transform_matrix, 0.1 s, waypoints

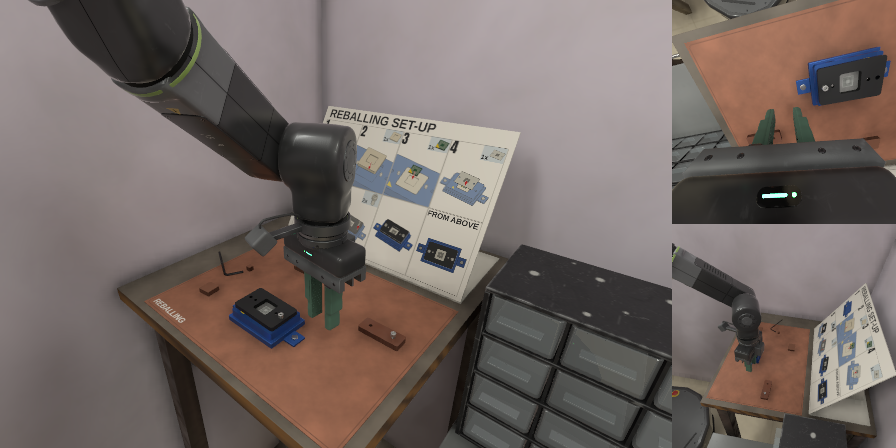R 499 251 55, 0 0 -100, -17 99 0, 25. Base. Camera 276 -117 402, 50 75 -44, 83 -55 0
matrix: -0.986 -0.169 -0.004 0.499 -0.169 0.986 -0.001 0.251 0.004 -0.001 -1.000 0.055; gripper: 0.025
base: 0.000 0.000 0.000

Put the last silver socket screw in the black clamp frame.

matrix: -0.832 -0.554 -0.004 0.510 -0.554 0.832 -0.004 0.239 0.005 -0.001 -1.000 0.055
